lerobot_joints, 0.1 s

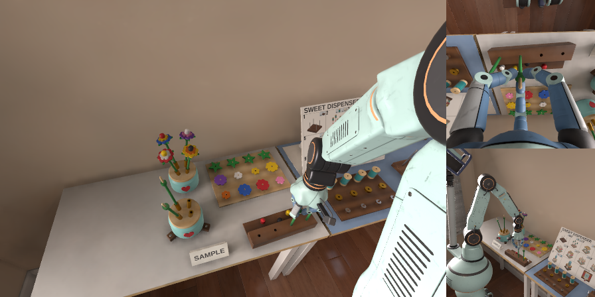R joints 22 8 137 6 28 -85, 286 -122 940, 1 0 -100, 54 84 0, 12, tips 0 -14 145, 12 6 145, -13 7 144. Torso joints 281. Base. Head -16 46. Camera 50 187 1533, 67 -19 -72, -28 -96 0
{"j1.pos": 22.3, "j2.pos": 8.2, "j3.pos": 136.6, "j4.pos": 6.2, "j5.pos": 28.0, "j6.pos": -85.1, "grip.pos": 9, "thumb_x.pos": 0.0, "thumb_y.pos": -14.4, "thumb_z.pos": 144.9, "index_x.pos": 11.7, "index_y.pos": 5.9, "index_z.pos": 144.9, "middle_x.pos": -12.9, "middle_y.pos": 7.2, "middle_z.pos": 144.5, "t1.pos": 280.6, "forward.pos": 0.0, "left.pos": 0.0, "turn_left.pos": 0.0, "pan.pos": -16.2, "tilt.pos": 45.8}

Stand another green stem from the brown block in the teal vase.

{"j1.pos": 22.4, "j2.pos": 5.9, "j3.pos": 136.1, "j4.pos": 5.7, "j5.pos": 30.7, "j6.pos": -84.7, "grip.pos": 0, "thumb_x.pos": 0.0, "thumb_y.pos": -2.3, "thumb_z.pos": 138.6, "index_x.pos": -5.9, "index_y.pos": -3.1, "index_z.pos": 133.5, "middle_x.pos": 3.4, "middle_y.pos": -2.0, "middle_z.pos": 134.2, "t1.pos": 280.7, "forward.pos": 0.1, "left.pos": 0.0, "turn_left.pos": 0.0, "pan.pos": -16.1, "tilt.pos": 45.7}
